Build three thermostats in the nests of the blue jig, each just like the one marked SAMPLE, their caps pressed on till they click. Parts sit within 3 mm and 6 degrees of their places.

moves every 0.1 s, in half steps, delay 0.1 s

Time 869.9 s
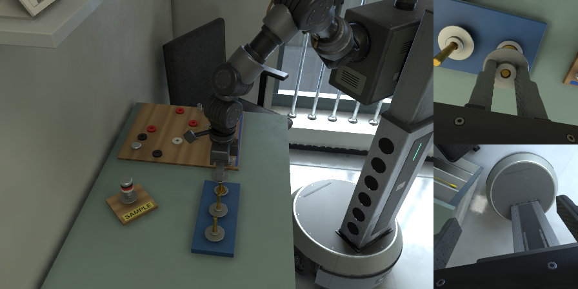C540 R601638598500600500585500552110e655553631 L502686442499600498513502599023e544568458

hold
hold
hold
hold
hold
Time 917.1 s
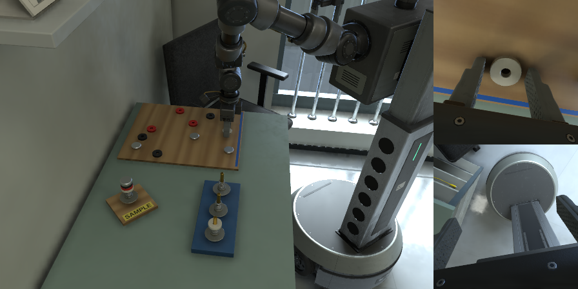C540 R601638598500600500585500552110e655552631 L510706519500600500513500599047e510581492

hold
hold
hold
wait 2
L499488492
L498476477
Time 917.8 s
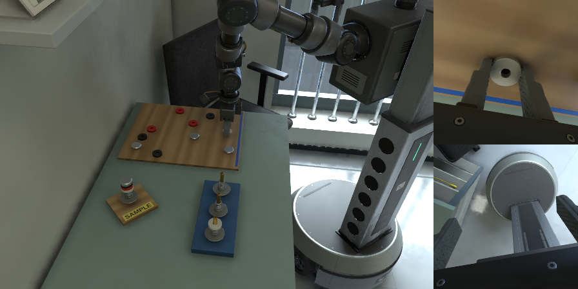C540 R601638598500600500585500552110e655552631 L510706519500600500513500599032e510580491

L496462448
L494456421
L490454399e560440461
L488454389
L488456383
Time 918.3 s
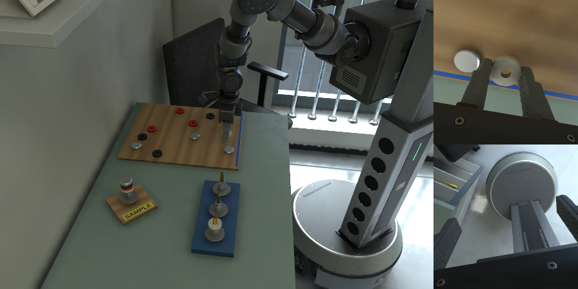C540 R601638598500600500585500552110e655552631 L508695497500600501513499599032e523567483

L488460383
L488462381
L488462381
L488462381
L488464383
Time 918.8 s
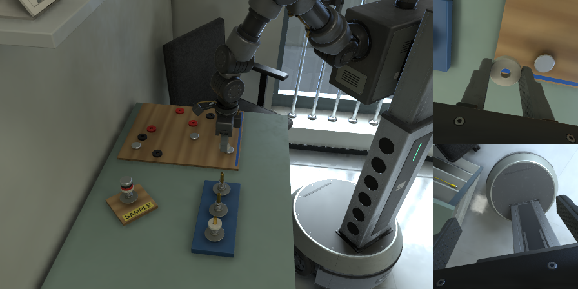C540 R601638598500600500585500552110e655552631 L505686470500600501513499599032e536560473

L488466381
L488466381
L488466381
L488468383
L488470387
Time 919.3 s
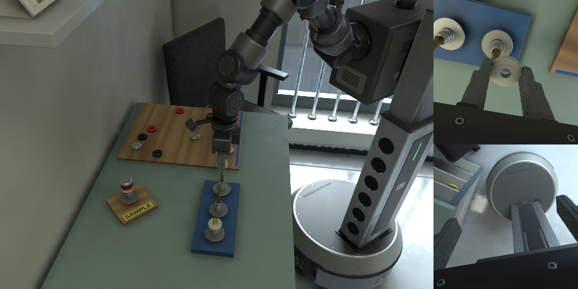C540 R601638598500600500585500552110e655552631 L502678441500600501513499599032e542561466

L489472397
L490478423
L494486449
L497494475
hold
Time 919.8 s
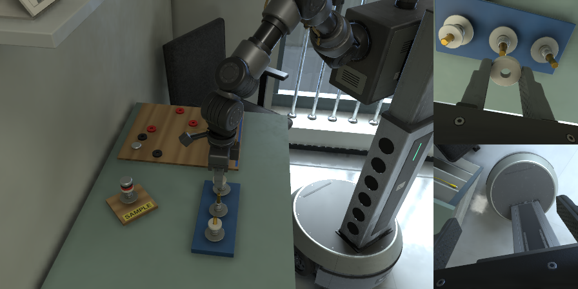C540 R601638598500600500585500552110e655552631 L500673423500600500513500599032e542565462

hold
hold
hold
L502514499
L503530501
L501548502
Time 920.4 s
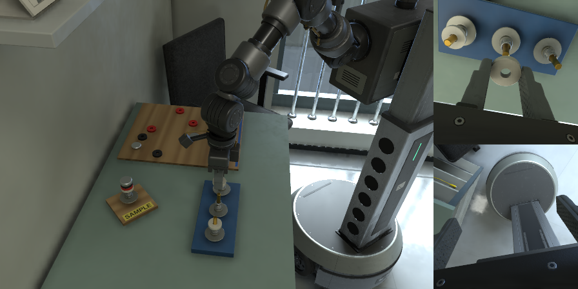C540 R601638598500600500585500552110e655552631 L501677423500600500513500599032e541566461

L499554503
L500544500
L502528499
L502526499
L501534502
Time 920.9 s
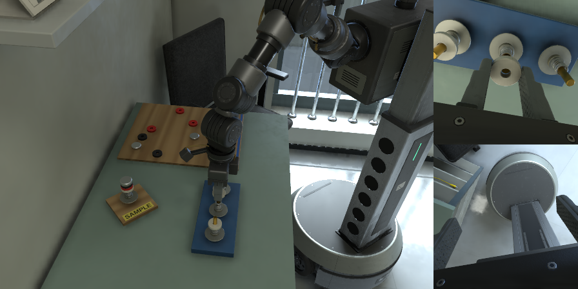C540 R601638598500600500585500552110e655552631 L501686423500600500513500599032e539572458

L499538503
L498532501
L500518500
hold
hold
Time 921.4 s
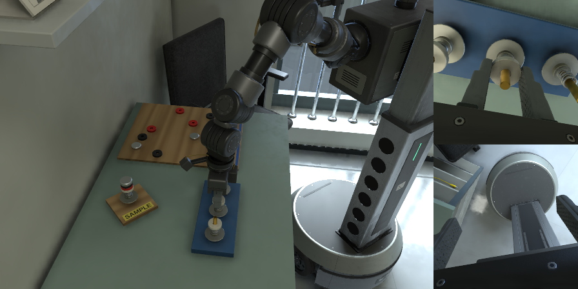C540 R601638598500600500585500552110e655552631 L501692423500600500513500599032e537576456

hold
L500500500
L500500500500500500512
hold
hold
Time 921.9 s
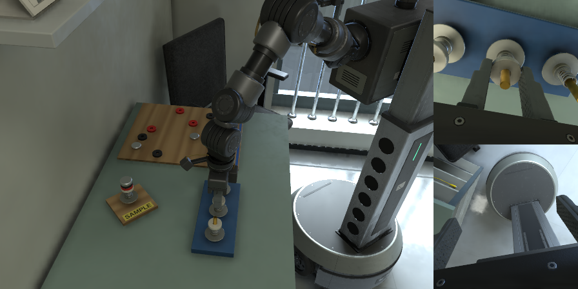C540 R601638598500600500585500552110e655552631 L501692423500600500513500599044e537577456

hold
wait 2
L500486500
L500472500
L501456504
L503452514500500500503
